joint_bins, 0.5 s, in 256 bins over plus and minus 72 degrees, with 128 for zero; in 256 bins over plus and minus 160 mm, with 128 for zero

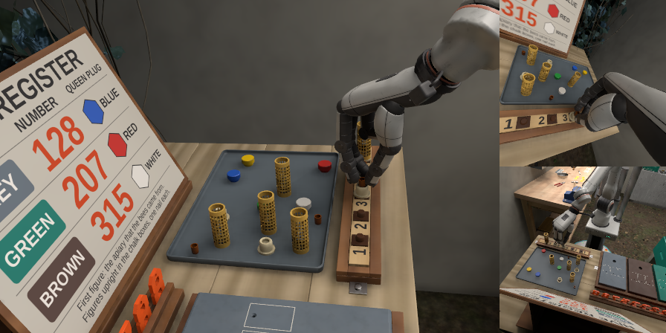R joints 21 -9 133 -23 18 22, 527 -173 66, 7 -1 -100, 86 -50 7, 1, tips 21 55 177, 34 80 179, 9 74 177, -14 58 87, -30 57 78. Torso joints 431. Camera 479 542 498, 28 -82 -50, -96 -27 -9

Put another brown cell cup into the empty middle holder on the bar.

128 128 128 128 128 128 10 127 122 129 128 134 129 128 131 128 128 128 128 128 128 128 128
